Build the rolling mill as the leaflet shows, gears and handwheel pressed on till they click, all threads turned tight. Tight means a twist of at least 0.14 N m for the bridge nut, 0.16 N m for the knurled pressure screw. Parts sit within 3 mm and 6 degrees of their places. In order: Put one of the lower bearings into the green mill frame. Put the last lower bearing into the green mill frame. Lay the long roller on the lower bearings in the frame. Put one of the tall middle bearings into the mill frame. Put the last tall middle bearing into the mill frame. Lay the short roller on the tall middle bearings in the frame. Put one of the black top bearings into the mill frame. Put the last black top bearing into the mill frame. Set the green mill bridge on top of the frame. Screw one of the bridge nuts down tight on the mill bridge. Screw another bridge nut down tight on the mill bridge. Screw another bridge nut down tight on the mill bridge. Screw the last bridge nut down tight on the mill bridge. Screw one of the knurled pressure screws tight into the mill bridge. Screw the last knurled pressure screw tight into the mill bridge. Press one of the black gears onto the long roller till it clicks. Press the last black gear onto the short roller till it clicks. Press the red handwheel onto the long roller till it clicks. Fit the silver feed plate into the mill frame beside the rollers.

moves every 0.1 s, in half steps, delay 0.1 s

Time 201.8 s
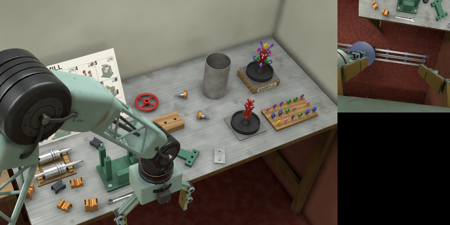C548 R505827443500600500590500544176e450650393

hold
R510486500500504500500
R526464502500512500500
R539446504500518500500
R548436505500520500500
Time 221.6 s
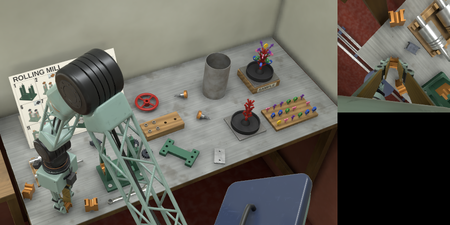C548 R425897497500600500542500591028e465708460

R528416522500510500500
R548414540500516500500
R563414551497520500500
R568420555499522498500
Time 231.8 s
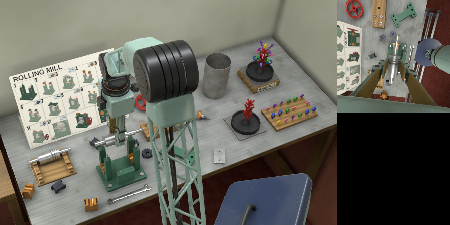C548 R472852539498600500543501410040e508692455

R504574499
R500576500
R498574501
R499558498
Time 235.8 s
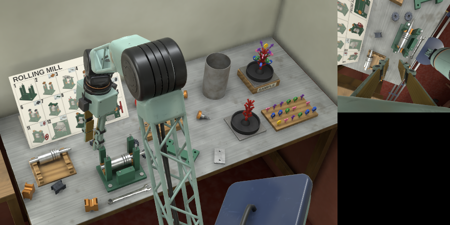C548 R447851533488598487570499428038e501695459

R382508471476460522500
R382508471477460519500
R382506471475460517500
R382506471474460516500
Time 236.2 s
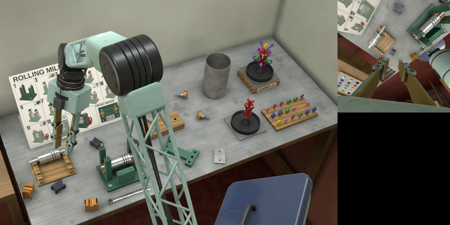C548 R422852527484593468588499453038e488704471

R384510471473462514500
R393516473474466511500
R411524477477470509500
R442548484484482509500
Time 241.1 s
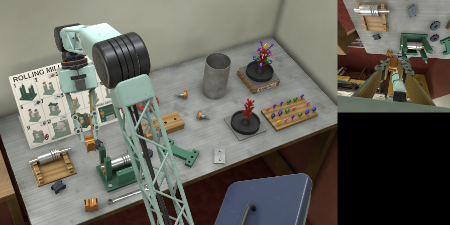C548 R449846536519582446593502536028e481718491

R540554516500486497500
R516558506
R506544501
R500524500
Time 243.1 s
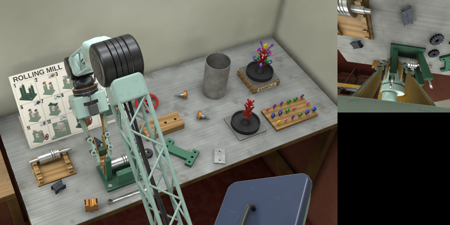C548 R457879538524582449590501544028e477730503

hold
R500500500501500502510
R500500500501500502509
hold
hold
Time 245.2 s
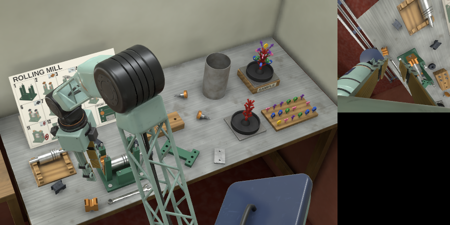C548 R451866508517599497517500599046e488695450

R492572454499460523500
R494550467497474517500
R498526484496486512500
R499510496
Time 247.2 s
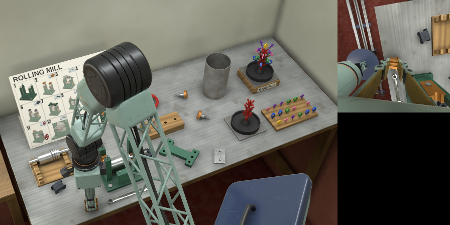C548 R449893497499600500483500599028e481701459

hold
hold
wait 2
R501470502
R505438507500504500500
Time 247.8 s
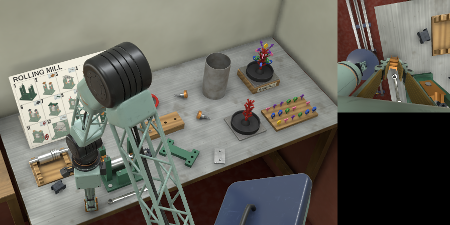C548 R449892497499600500483500599028e481701459

R518410522500518500500
R527400542500532500500
R538398551499538498500
R542402556500542497500
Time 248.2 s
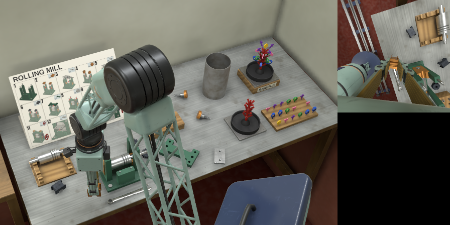C548 R454872503499600499500501600028e494693449

R541406559500544497500
R543406561500546497500
R549420570503552498500
R558438579502560496500
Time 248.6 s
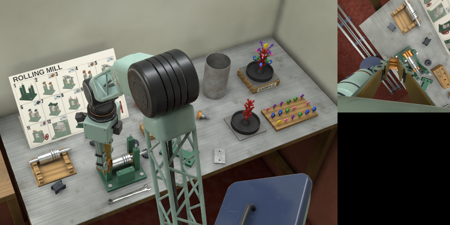C548 R463852516499600499533502594028e507688441

R565460589502566496500
R567480595502570496500
R563496590502568496500
R557508577502560496500
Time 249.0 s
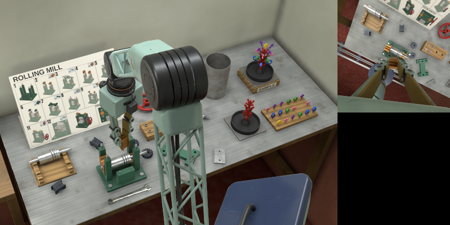C548 R477844535498600498575502567028e512689446

R539532556505542497500
R522552531505524497500
R508554511
R502540503
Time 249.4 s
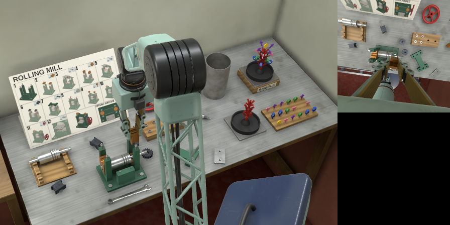C548 R485852545499600499590501544028e513693457

R498522501
hold
hold
hold
R500500497498502501500
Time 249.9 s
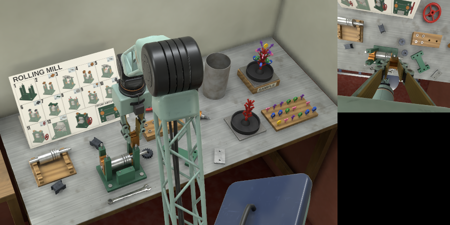C548 R485857545500600500590500544028e512694460

R500502497
R500506500497500500500
R500510500
R500522500
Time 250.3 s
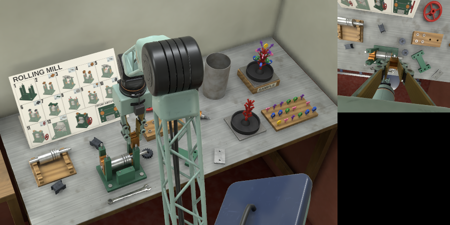C548 R485857545500600499590501543028e511694461

R499534498
R500550500
R502560499
R502558499
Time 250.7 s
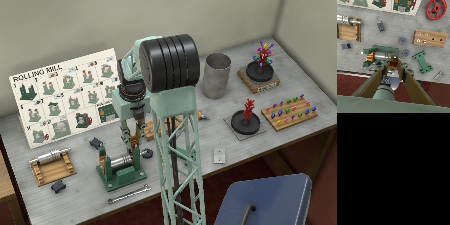C548 R485865545500600498590501544028e510697467

R500544500
R500530500
R499518498
hold
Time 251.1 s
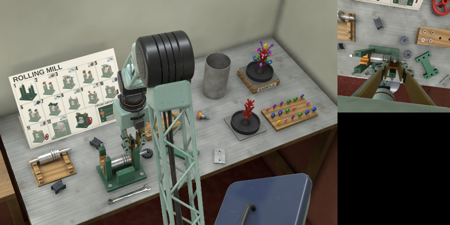C548 R485876545500600498590501544028e508701474

R500500500
hold
hold
hold
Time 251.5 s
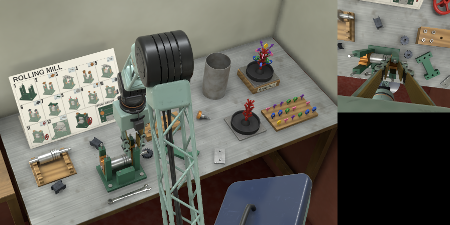C548 R485877545500600498590501544028e507701475

hold
R500500500500500500510
R500500500500500500509
hold
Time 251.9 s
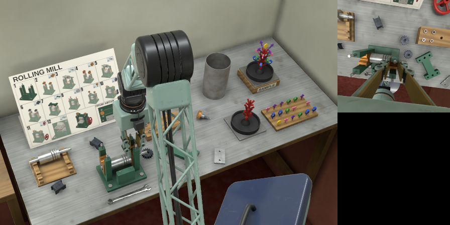C548 R485877545500600498590501544028e507701475

hold
R500496500
R500472500
R500444500
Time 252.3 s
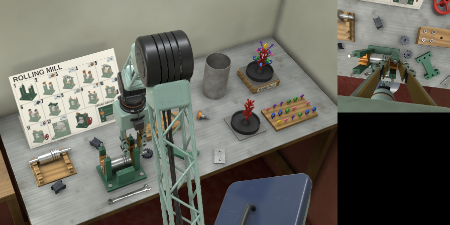C548 R485877545500600498590501544038e507701474

R500416497
R497404500500502500516
R484416502500510500500
R465444503497520500500
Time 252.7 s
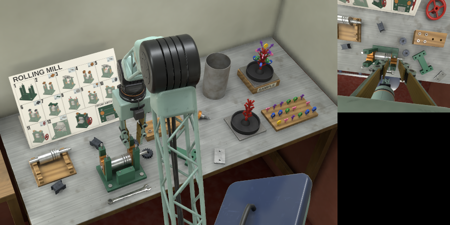C548 R485860545500600499590501543038e511695463

R435470504497536500500
R407486504500552500500
R389496505500560500500
R384502506498562501500
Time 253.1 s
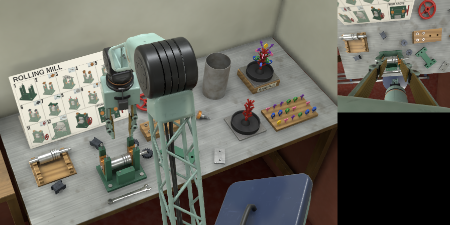C548 R472851545500600499598500518054e507694460

R386510504500564503500
R387520503501562504500
R391536505501560504500
R394550506501558504500
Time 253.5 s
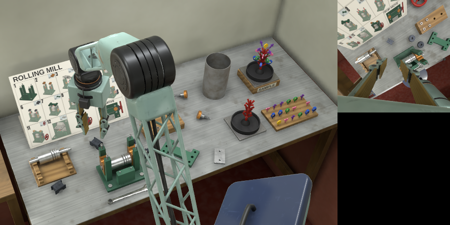C548 R447853547501600499596499471053e494699465

R399560505502554503500
R402562503502554503500
R403562505501554504500
R406562505502552506500
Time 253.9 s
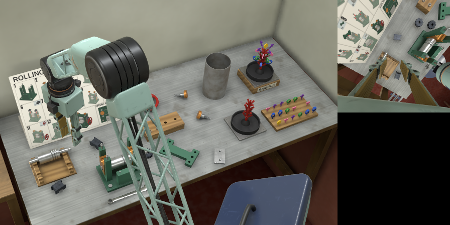C548 R425865548502600499574498433054e478708473

R417564504503544505500
R433564503502536503500
R462552502501522504500
R484540502502508506500
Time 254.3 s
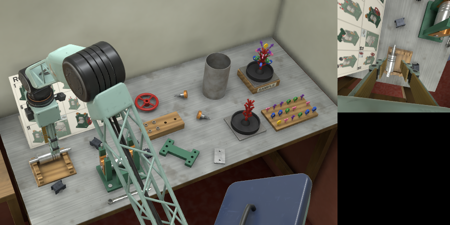C548 R407878549502600499548498412054e464719480

R497520500502502506500
hold
R501500502
hold
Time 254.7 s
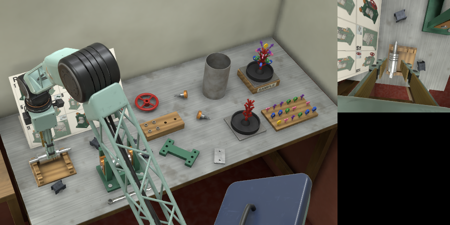C548 R405884549500600500544500410054e462721482

hold
hold
R500522500
R500542500500502500500
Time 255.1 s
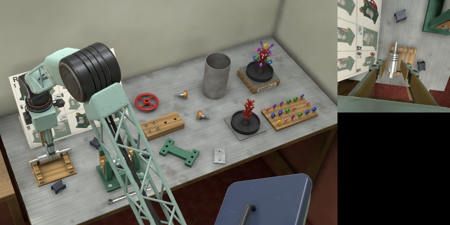C548 R405884549499600500544500410054e462721482

R498548501
R500536500
R502520499
hold
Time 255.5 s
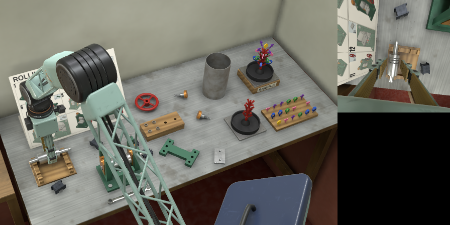C548 R405892549500600500543500410054e459725485

hold
R500500500500500500460
R500500500500500500460
R498500501500500500460
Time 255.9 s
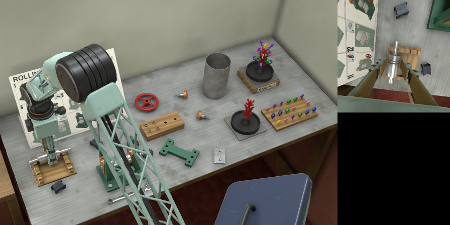C548 R405893549499600500543500410054e459725485

R500500500500500500460
R500500500500500500490
R500500500500500500490
R500500500500500500490
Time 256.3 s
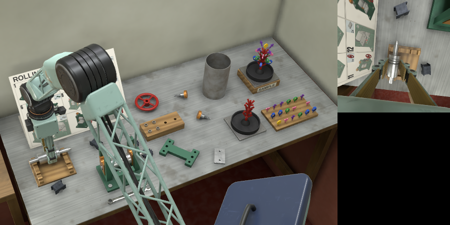C548 R405893549499600500543500410040e459725485

hold
hold
hold
hold
R500470500
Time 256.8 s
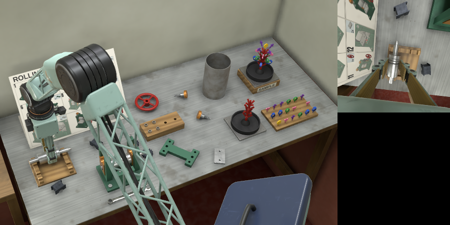C548 R405893549499600500543500410040e459725485

R507438500
R531408495
R559398493
R582404489500500500500
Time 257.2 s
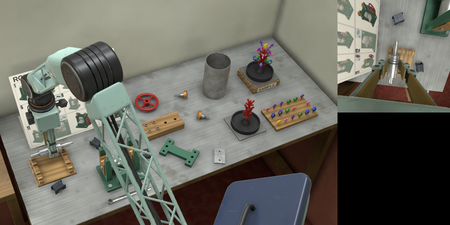C548 R409880548500600500543500410040e464719481

R592414489
R594422488
R596420487
R598424487
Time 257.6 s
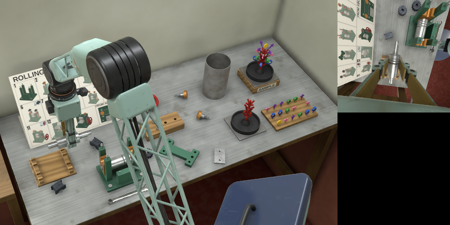C548 R429863546498600501543501410040e481706470

R601430487
R608446487
R613462487
R613482487
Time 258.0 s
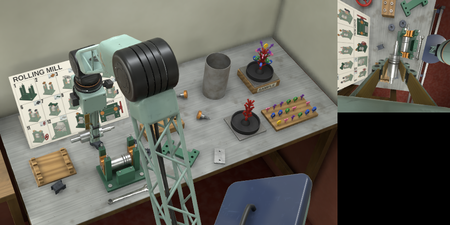C548 R452850542498600501543501410040e497696460

R607498486
R581518490
R551536493
R525560497
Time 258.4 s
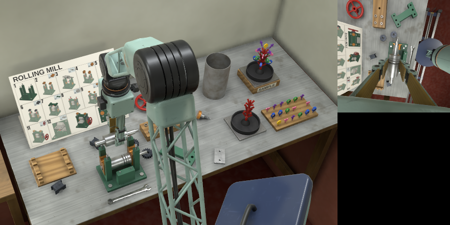C548 R472852539498600501543501410040e508692455

R509570499
R500560500
R500538500500498500500
R499516498
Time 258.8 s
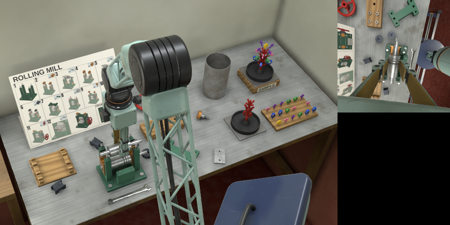C548 R474867539500600500543500410040e505696463

hold
R500492500
hold
hold
